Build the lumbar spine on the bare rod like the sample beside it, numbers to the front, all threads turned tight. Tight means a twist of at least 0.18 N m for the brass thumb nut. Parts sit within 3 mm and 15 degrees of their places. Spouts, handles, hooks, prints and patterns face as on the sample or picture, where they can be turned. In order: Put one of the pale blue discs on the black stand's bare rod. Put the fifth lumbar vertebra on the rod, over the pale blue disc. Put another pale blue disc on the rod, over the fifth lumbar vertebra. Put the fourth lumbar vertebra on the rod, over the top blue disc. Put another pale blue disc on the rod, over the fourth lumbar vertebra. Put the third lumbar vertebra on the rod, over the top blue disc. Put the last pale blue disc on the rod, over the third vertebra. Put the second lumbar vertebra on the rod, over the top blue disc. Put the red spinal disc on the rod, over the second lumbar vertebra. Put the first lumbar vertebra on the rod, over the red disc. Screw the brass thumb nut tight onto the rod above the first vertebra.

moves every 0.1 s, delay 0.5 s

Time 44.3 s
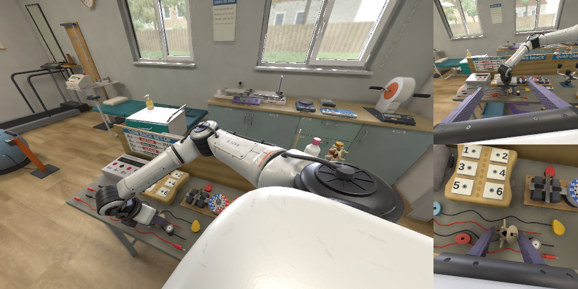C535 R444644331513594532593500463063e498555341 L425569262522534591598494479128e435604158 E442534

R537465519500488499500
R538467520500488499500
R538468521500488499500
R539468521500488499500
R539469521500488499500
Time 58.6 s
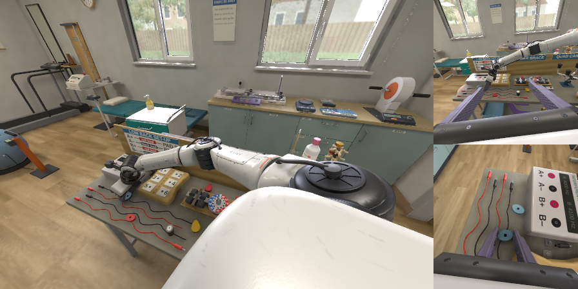C534 R397646360453587517534500594040e499566338 L425569262522534591598494479128e435603158 E442534

R500467500e505481510
R501455500
R506451501500502500500
R513453502500504500500
R528462504500507499500
R542470506499511499500
R549475508499513500500
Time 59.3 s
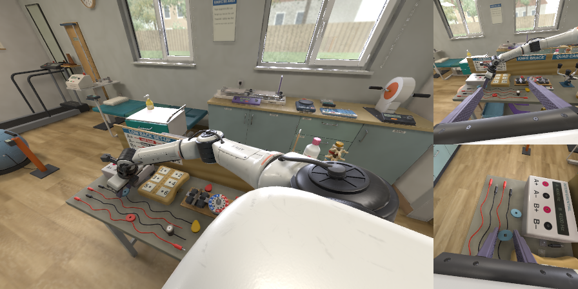C535 R397636360453586517534500594040e501562341 L425569262522534591598494479128e435603158 E442534

R551477508500513500500
R551478508500513499500
R552479508499514499500
R552479508499514499500
R552480508500514499500
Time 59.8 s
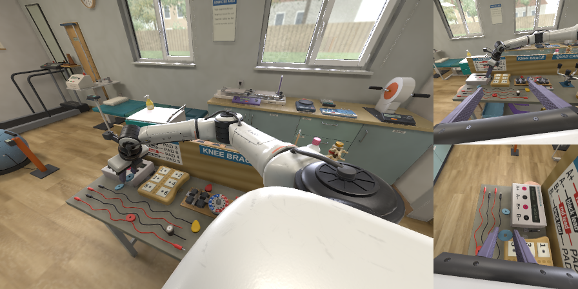C534 R411614362455586523546500589040e514550350 L425569262522534591598494479128e435603158 E442534

R552481508500514499500
R553480509499514499500
R553481509499514499500
R553482509500514499500
R553482509500514499500
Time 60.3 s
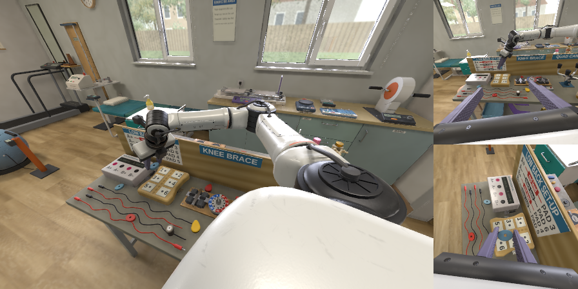C535 R440601367463586534567500574040e537545355 L425569262522534591598494479128e435603158 E442534

R554482509499514500500
R555484509499514499500
R554485510500514499500
R554485511500514499500
R555486511499514499500
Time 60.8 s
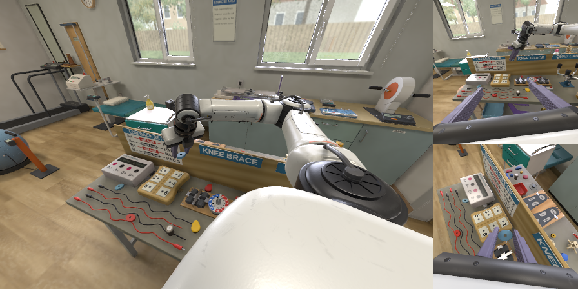C535 R470590371473586543585500553040e559541353 L425569262522534591598494479128e435603158 E442534

R555487511500514500500e533504478
R554489512500514500500e530506477
R554490512500514499500e527505475
R555491512500514499500e524504475
R556492513500514499500e524504474
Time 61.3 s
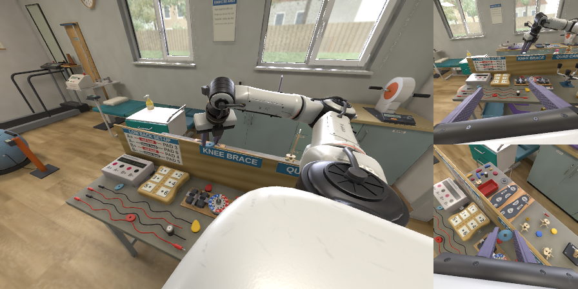C534 R500581376485587548596500529040e581539344 L425569262522534591598494479128e435603158 E442534

R555493513500514499500e520506476
R555494513500514500500
R555494514500513500500
R555494513500513499500
R555495513500514499500
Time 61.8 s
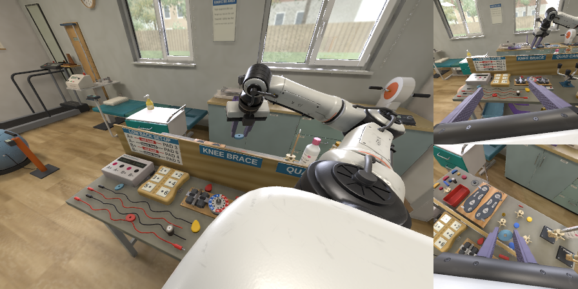C534 R531575383498587550600500503040e598541330 L425569262522534591598494479128e435604158 E442534

R555495513501514499500e511491481
R555495513501514499500
R555496513501513500500
R554498513501513500500
R549502512500512499500
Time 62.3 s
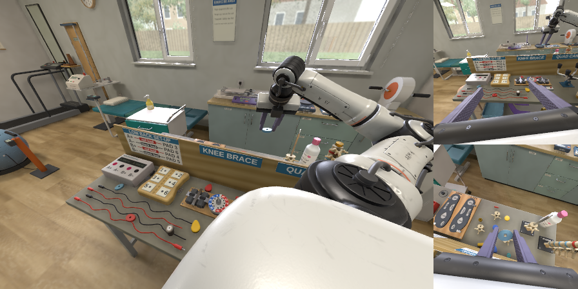C534 R562572390511587548597500477040e608543316 L425569262522534591598494479128e435603158 E442534

R541505510500511499500e501500499
R525509506e502503498
R509512502501502500500e500504498
R501508500
R499502501
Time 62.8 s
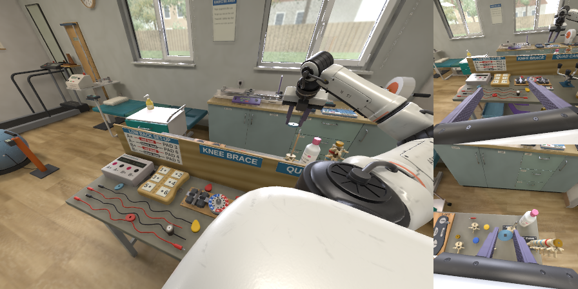C534 R592570397523587544588500453040e612540308 L425568262522534591598494479128e434603159 E442534

hold
hold
hold
hold
hold
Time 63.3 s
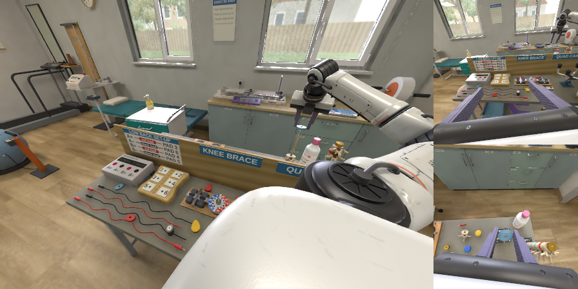C534 R601574399527587542584500446040e613541306 L425569262522534591598494479128e435603158 E442534

R499500500
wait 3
R502501504
R505501508
R507502510
R507503511
R506505509
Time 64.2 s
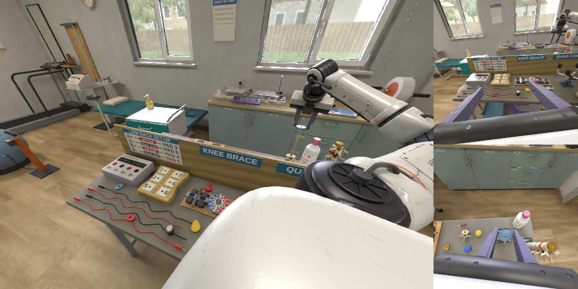C534 R601574399527587542584500446040e612541307 L425569262522534591598494479128e435603158 E442534

R504506506
R502507503
R500508501
R500510500
R500513499
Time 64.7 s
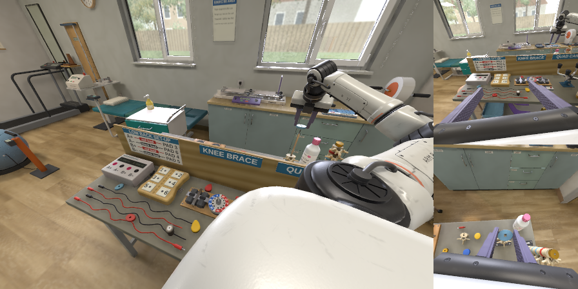C534 R604576404527587542584500446040e611540309 L425569262522534591598494479128e435603158 E442534

R499514500
R500515500
R500521500e501506497
R499528500500500500500e500509499
R499534500e500508499
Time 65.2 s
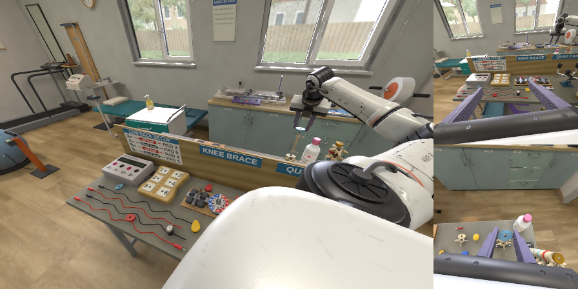C534 R605581405527587542584500446040e612541309 L425569262522534591598494479128e435603158 E442534

R499538500e500507499
R499539500e500510498
R499539500
R499536500
R499530500
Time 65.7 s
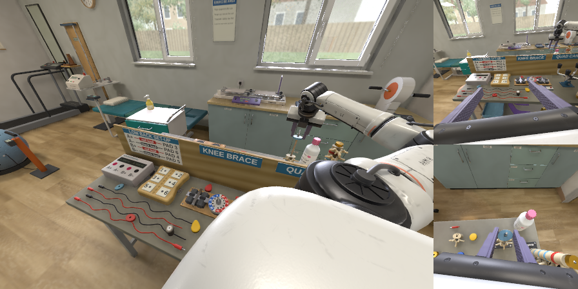C534 R605593405528586542584500446040e612544307 L425569262522535591598494479128e435604158 E442534

R499520500
R499511500
R499505500
R499502500499500500513
hold
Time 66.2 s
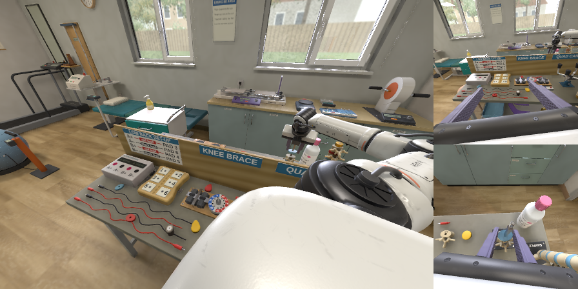C534 R605614405527586542584500446040e612548306 L425569262522535591598494479128e435604158 E442534

hold
hold
hold
R500499500
hold
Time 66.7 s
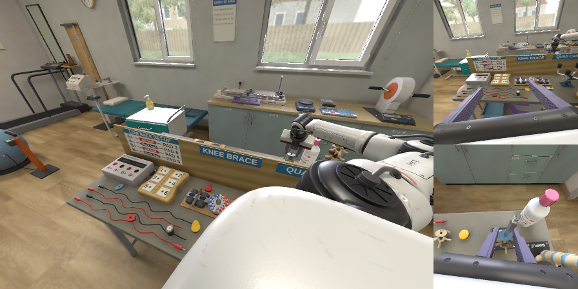C534 R605618405528586542584500446041e612549307 L425569262522534591598494479128e435604158 E442534

hold
R500493499
R498484497500499500500e502501495
R495475492500496500500
R492470487500491500500
R490477485500487500500
R489489485500484500508
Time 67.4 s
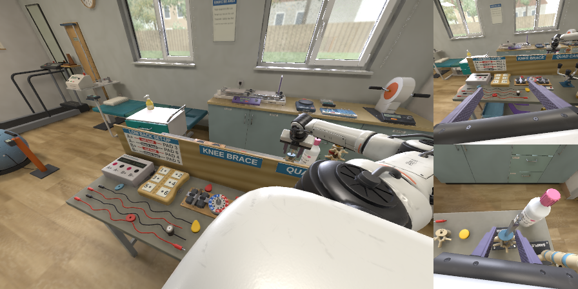C535 R605618405527587542584499446053e612549307 L425569262522534591598494479128e435604158 E442534

R487496488500482500500
R486498490500481501500e504504481
R486500492500481501500
R486502493500482500500
R486503495500482500500
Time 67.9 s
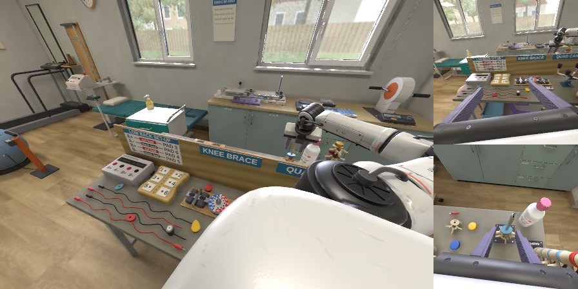C534 R601606399521586546592499460053e614547300 L425569262522534591598494479128e435603159 E442534

R486503496500482500500
R486504497500482500500e500504497
R486504498499482500500e500506498
R486504499499482500500e499507502
R486505499500481500500e499505502
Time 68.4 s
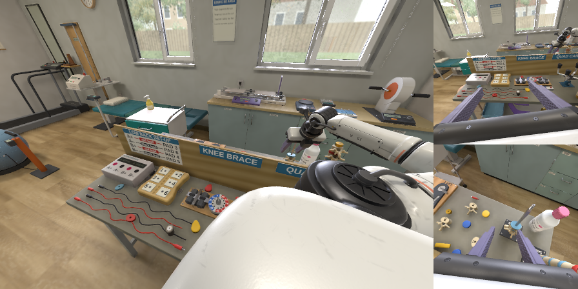C534 R593606394503586550600499495061e617547290 L425569262522535591598494479128e435604158 E442534

R485505499500481501500e499504503
R485504498500482500500e499504504
R485505498500482500500e498506507
R486505499500482500500e498505508
R486505499500481500500e497505511
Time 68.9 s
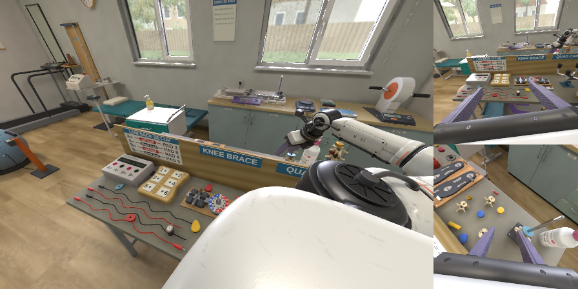C534 R585608393486587548595499530061e617549289 L425569262522534591598494479128e435603158 E442534

R486505498500481500500e497505510
R485506498500482500500e496506512
R486507497500482500500
R486507497500482500500
R486508496500482500500
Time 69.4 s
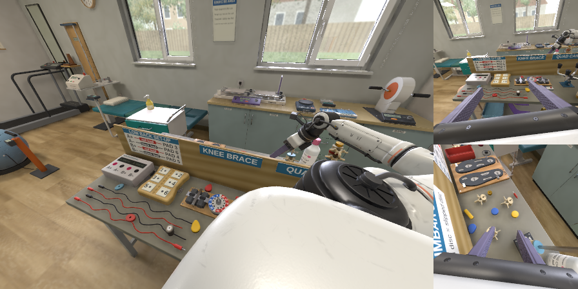C534 R577610392469587540579500561061e616552292 L425569262522534591598494479128e435603158 E442534

R485510496500482500500
R485513496500482500500
R486519495500482500500e492509517
R487525495500483500500
R491532497500489499500
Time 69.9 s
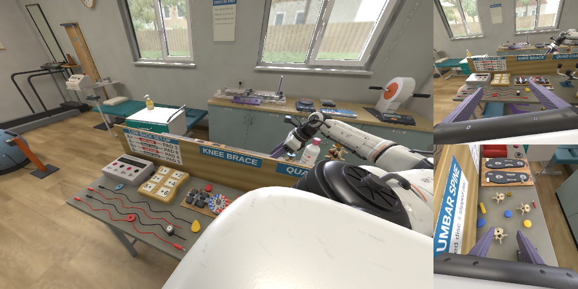C534 R569614391457586526552500585061e614555299 L425569262522535591598494479128e435604158 E442534

R497536499500496499500
R500528500
R500517500e497509500
R500508500e499505498
Re500502499
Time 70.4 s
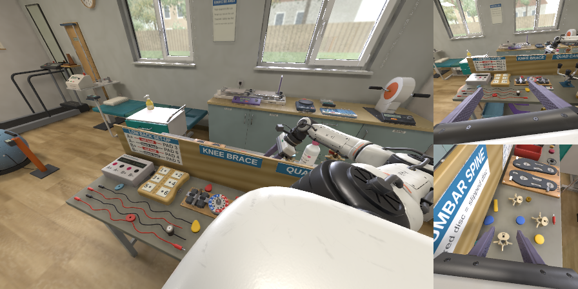C535 R561625388451586511522500598061e610558307 L425569262522534591598494479128e435604158 E442534

R500500500500500500500
hold
hold
R500504499
R500510499
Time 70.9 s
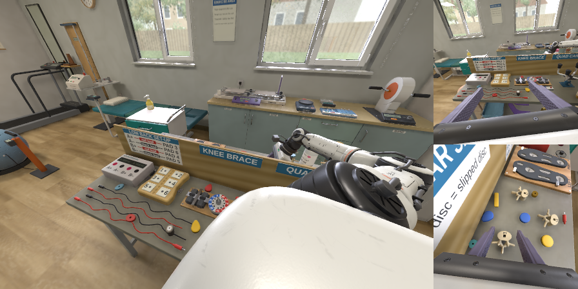C534 R561636388451587510520500598061e608562309 L425569262522535591598494479128e435603158 E442534

R500516500
R500518501
R500515500
R500510500
R500505500
hold
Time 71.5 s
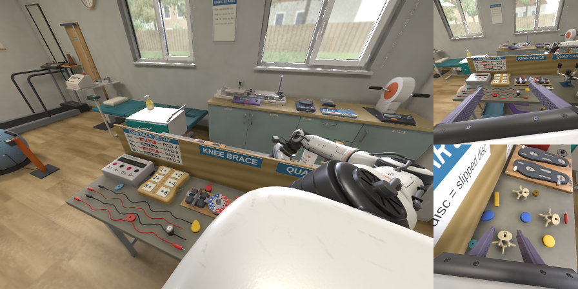C534 R561638388451587510520500598061e608563309 L425569262522534591598494479128e435603158 E442534

hold
R501500500500500500476
hold
hold
hold
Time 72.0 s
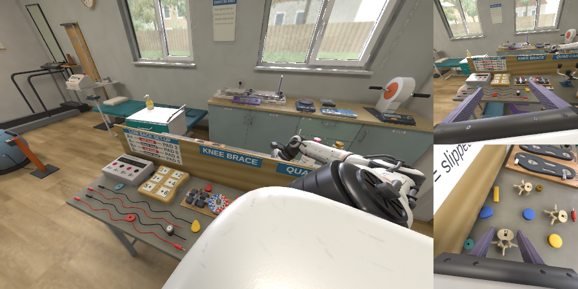C534 R560645388451587510520500598061e606565310 L425569262522535591598494479128e435603158 E442534

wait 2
R500493500
R501483500500501500504
R504470502500506500500e507491491
R509461505500512500500e510488486
R513461506500516500500e511486484
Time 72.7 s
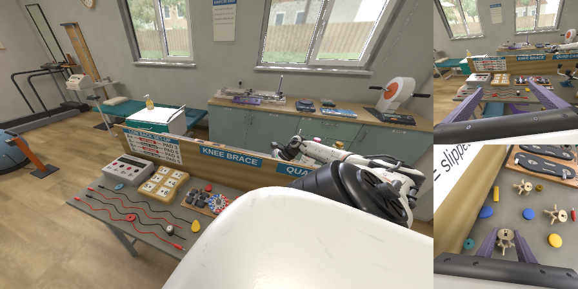C534 R561645388451587510520500598044e606565310 L425569262522535591598494479128e435603158 E442534

R514465506500518500500e510487483
R514468507500519501500e508488485
R515470506500519501500e507489486
R515471505500519500500e506490487
R514472504500519500500e506488486
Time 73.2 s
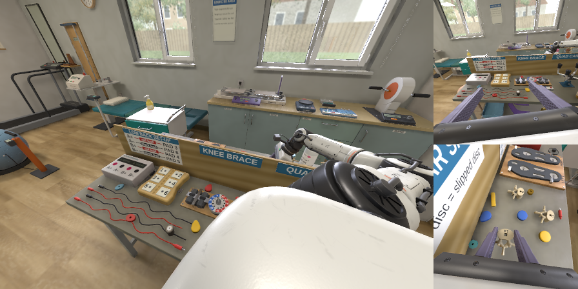C535 R563633389452587515530500595044e609561307 L425569262522534591598494479128e435604158 E442534

R514473504500519500500e505487489
R515474503500519500500
R514474502500519500500
R514474502500519500500
R515475503500519501500
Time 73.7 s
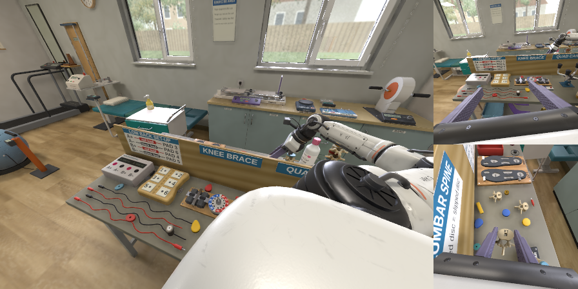C535 R571614392461587531562500579044e614554298 L425569262522534591598494479128e435603158 E442534

R516475503500519501500e501489497
R515475502500519500500e501489497
R516475502500520500500
R516475502500520500500
R516475502500519500500
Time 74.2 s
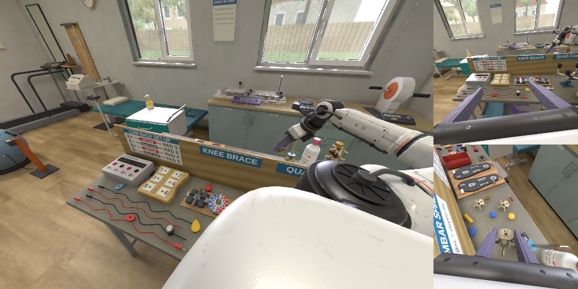C534 R579599394475587543586499551044e616546293 L425569262522534591598494479128e435603158 E442534

R516476503500519500500
R517477503500519500500
R517478503500519500500e497488508
R516480504500519500500e496488511
R516485504500517500500e496489510
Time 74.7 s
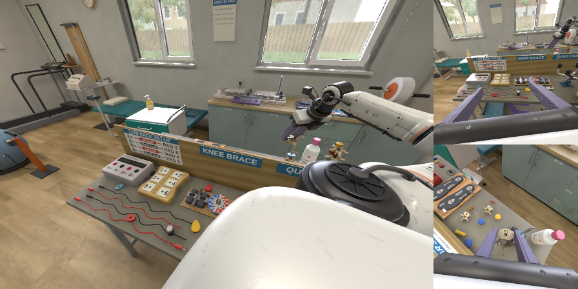C534 R588585395492586550599500515044e617538291 L425569262522534591598494479128e435604158 E442534

R514491503500514499500e497492508
R508501502500509500500
R503509500500504500500
R501508500
R500503500
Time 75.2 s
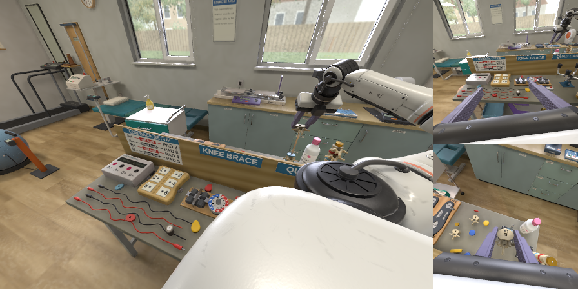C534 R597572397510587549598500478044e615530295 L425569262522534591598494479128e435603158 E442534

hold
hold
R502500505
R504501510
R505503513
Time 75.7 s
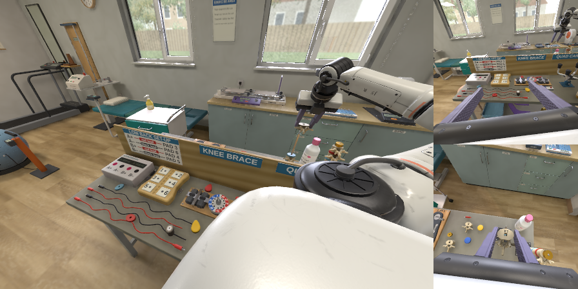C535 R602573398518587547593500464044e615529297 L425569262522535591598494479128e435604158 E442534

R505504513
R505504511
R503505508
R502506504
R500508501
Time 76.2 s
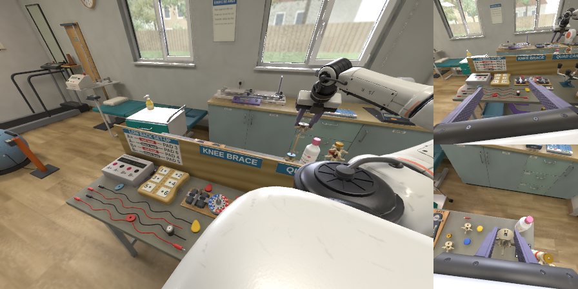C534 R603574401518587546593500464044e614529299 L425569262522534591598494479128e435604158 E442534

R500510500
R500512500
R500513500
R500514500
R500519500e501509500
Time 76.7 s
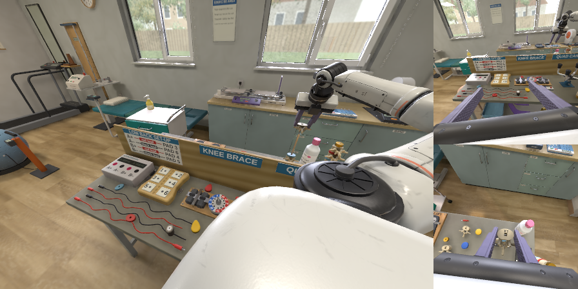C535 R605577405518587547593500464044e613529302 L425569262522534591598494479128e435604158 E442534

R500525499
R499531500
R499535500
R499538500
R499537500e500510502
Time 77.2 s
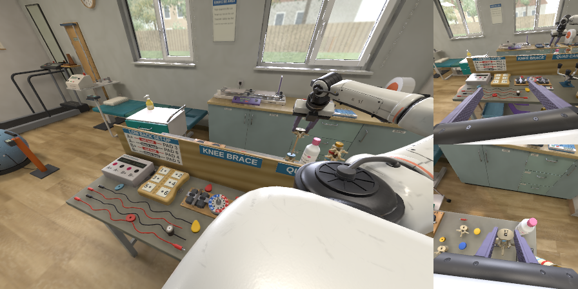C534 R605584405518587547593500464044e614530302 L425569262522534591598494479128e435604158 E442534

R499533499e500511502
R499528500
R499519500
R499510499
R499504500
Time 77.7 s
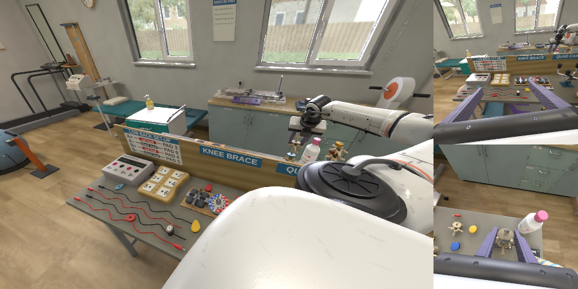C534 R605603405518587547593500464044e614535302 L425569262522535591598494479128e435603158 E442534

R499502500500500500513
hold
hold
hold
R501499499
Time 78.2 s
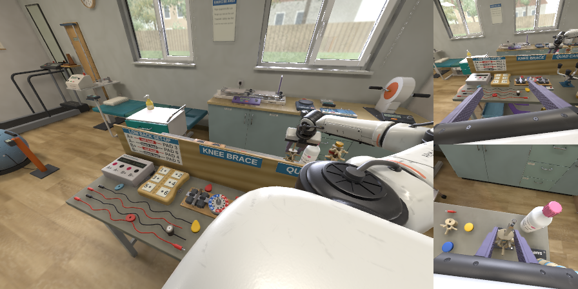C535 R605614405518586547593500464044e614539303 L425569262522535591598494479128e435603158 E442534

hold
hold
hold
hold
hold
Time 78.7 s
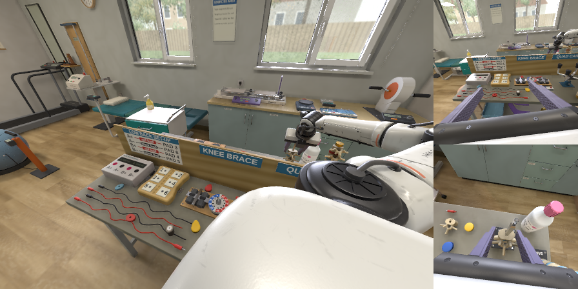C535 R604615405518586547593500464057e614539304 L425569262522535591598494479128e435603158 E442534

R501500500
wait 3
R500493498
R498484496
R493472489499500500500
R487465481498501501500e504489485
R477467474498502501500e503491487
R467472471498503501490e502492490
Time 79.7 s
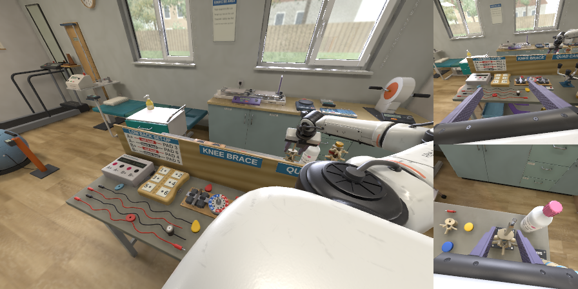C535 R605614405518586547593500464057e614539303 L425569262522535591598494479128e435603158 E442534

R460477473497503501500
R456480476496503501500
R453482480497503501500
R451484482497503502500
R450486483497503502500e490499528
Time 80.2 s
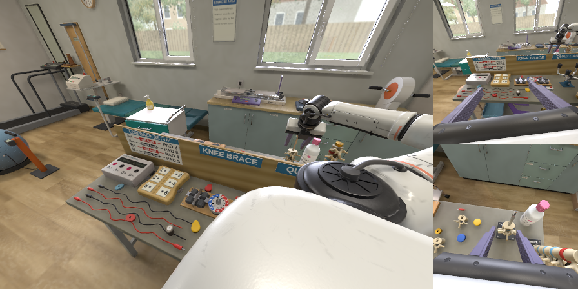C534 R597598395518588545593500462057e615534297 L425569262522534591598494479128e435604158 E442534

R449487483497502502500e487501532
R449489483496502502500e482501537
R450490483496503501500e478503541
R449492484497503501500e474507543
R448495484497503502500e469504542
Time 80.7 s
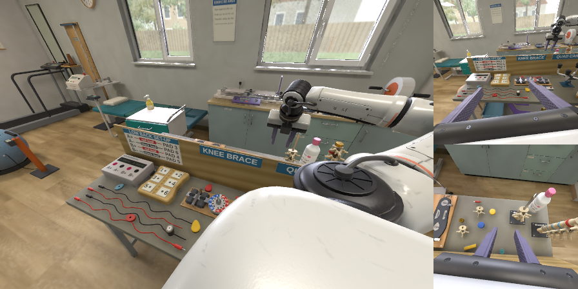C534 R572587383519590539590500457047e613529303 L425569262522535591598494479128e435604158 E442534

R448499484497503502500e465506541
R448504486497503502500
R448508489497503502500
R448513490497503502500
R449518492497503502500
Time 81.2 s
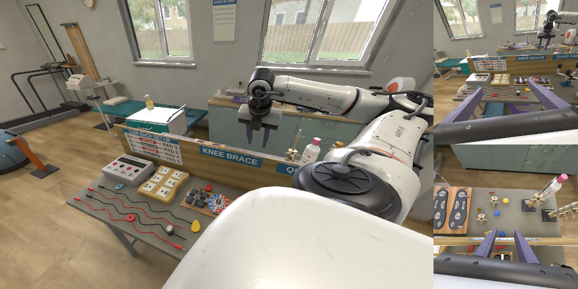C535 R543581374518593533588500452047e602530324 L425569262522535591598494479128e435603158 E442534

R450522495497503502500
R451525497498503502500
R452526498498503502500e458517511
R453528499497503502500e461514507
R454529501498502503500e462513504
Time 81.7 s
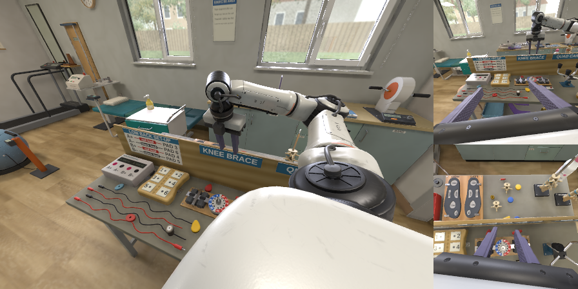C535 R514585367517595527585500447047e578539345 L425569262522535591598494479128e435603158 E442534

R455530501498502503500e464512502
R455530502498503503500
R454530502498503503500
R455530502498503503500
R459528502498502503500
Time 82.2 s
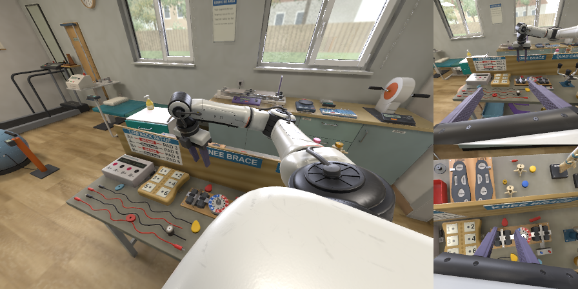C534 R487601366516597520581499442047e552550354 L425570262522535591598494479128e435604158 E442534

R465525503499502503500
R475518503
R485510502500500502500
R494504501
R499501501500500501500
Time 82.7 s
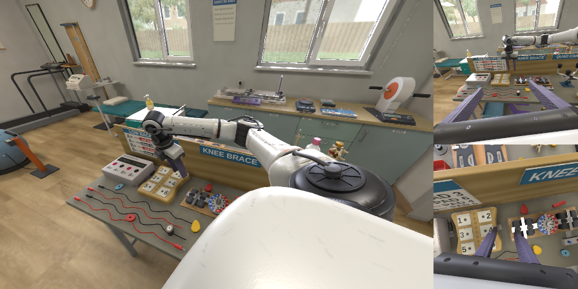C534 R462617366514598514577498437047e530557353 L425569262522535591598494479128e435603158 E442534

hold
hold
hold
R500500500 B507500504
B520500511
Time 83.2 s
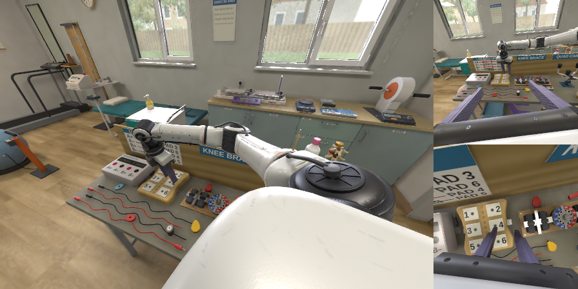C534 R453624367512598513577500436047e519561350 L425569262522535591598494479128e435603158 E442534

B534501519
B546501525
R498501500 B554501530
B557502532
B557502532
L500500499 B554501530
